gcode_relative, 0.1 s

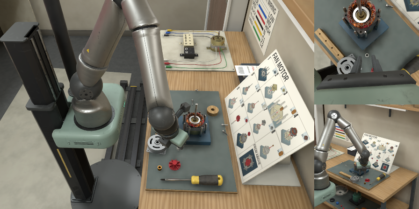R 372 -145 60, 22 30 -93, 80 -60 0, 29. Base. Camera 342 -717 802, -5 72 -69, 100 5 -2

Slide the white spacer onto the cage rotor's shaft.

G91 G1 X0.7 Y0.9 Z-2.0
